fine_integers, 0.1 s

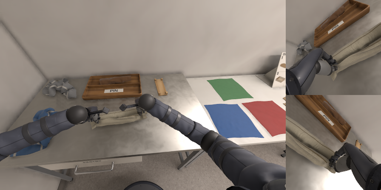R 522 -27 925, -5 -1 -100, 99 13 -5, 0, tips 14 36 124, 21 48 125, 6 48 126, -13 47 122, -28 49 109. L 490 218 923, -5 0 -100, -99 -13 5, 0, tips 15 -40 125, 23 -52 126, 6 -51 126, -13 -47 122, -28 -49 109. Base. Head -6 46. Camera 131 -8 1481, 69 -7 -72, -10 -100 0
52228,-2719,92457,-20481,-23443,648,0,1398,3582,12442,2082,4751,12469,629,4780,12604,-1256,4679,12199,-2806,4930,10933,49009,21764,92348,23382,-20438,-594,0,1502,-3953,12498,2266,-5154,12600,581,-5092,12562,-1296,-4739,12170,-2801,-4871,10907,0,0,0,-990,8012

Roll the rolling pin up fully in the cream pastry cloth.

52340,-2731,92576,-20492,-23447,622,0,1891,6697,11035,1884,3195,11754,474,3924,12118,-1256,4672,12199,-2797,4927,10933,49140,21780,92464,23383,-20441,-597,0,1883,-7168,10946,1882,-3250,11697,468,-4228,12087,-1296,-4731,12170,-2783,-4908,10906,-2,0,2,-997,8033
